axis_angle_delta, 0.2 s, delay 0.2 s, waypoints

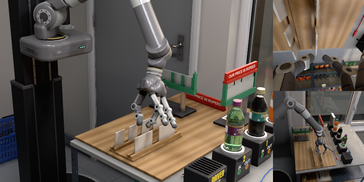R 667 7 150, 15 -40 -90, 99 6 14, 22, tips 0 -24 176, 30 121 161, 0 21 178, -30 124 157. Base. Camera 1774 -1085 865, -68 64 -36, 68 73 1

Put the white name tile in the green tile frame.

position: -0.1 0.0 -4.8; rotation: 0.24 -0.45 -0.86 0.7; thumb: 0.0 -0.1 0.0; index: 0.0 0.4 -0.3; middle: 0.0 0.0 0.0; ring: 0.0 0.0 0.0
base: 0.0 0.0 0.0
